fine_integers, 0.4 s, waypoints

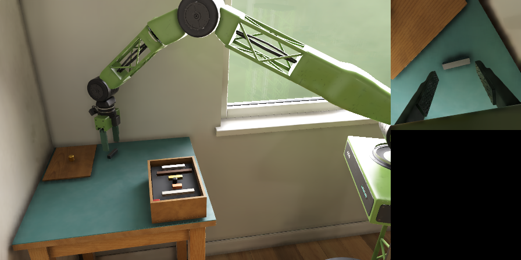R 1059 -87 50, 0 0 -100, -8 -100 0, 72. Base. Camera 494 939 681, 19 -87 -45, -98 -21 0
105891,-8688,5041,-31346,1224,19,7200,0,0,0

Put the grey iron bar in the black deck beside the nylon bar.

105976,-8784,1313,-31359,1184,-47,7200,0,7,1
